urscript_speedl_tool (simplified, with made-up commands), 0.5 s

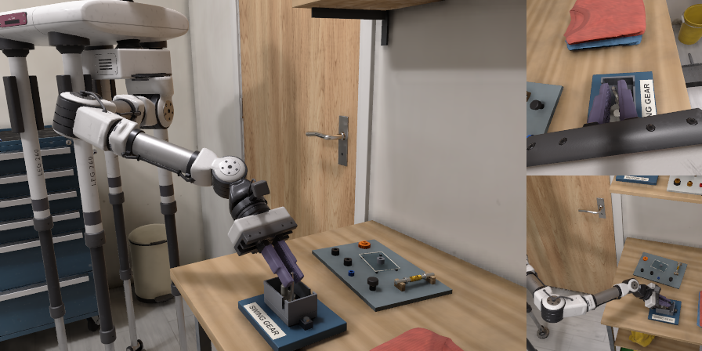R 38 341 637, 48 61 -63, -79 0 -61, 13. Base. Camera 428, -1 25 97, 100 3 0

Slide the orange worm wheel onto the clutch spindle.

speedl(in_tool([0.024, -0.129, -0.075, 0.11, -0.02, -0.08]), a=5)
rq_move(207)
set_base([0.000, 0.000, 0.000])
